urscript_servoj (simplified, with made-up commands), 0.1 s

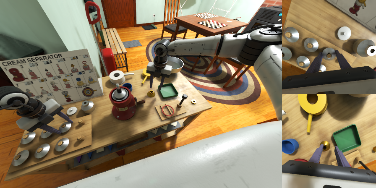R joints 95 38 -110 84 -84 74 -101, 528 -227 57, 0 0 -100, -56 -83 0, 50. L joints 99 62 -121 107 -92 67 -95, 420 327 22, 0 0 -100, 66 -76 0, 57. Torso joints 268. Base. Head -15 52. Camera 143 -20 520, 60 -16 -78, -26 -96 0
right: servoj([1.6557, 0.6547, -1.9147, 1.4590, -1.4708, 1.2871, -1.7651])
right: rq_move(156)
left: servoj([1.7362, 1.0863, -2.1124, 1.8749, -1.6133, 1.1689, -1.6512])
left: rq_move(141)
set_torso([0.268])
set_base([0.000, 0.000, 0.0000])
set_head([-0.2671, 0.9009])

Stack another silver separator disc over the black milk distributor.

left: servoj([1.7429, 1.0895, -2.1088, 1.8789, -1.6092, 1.1779, -1.6521])
left: rq_move(147)
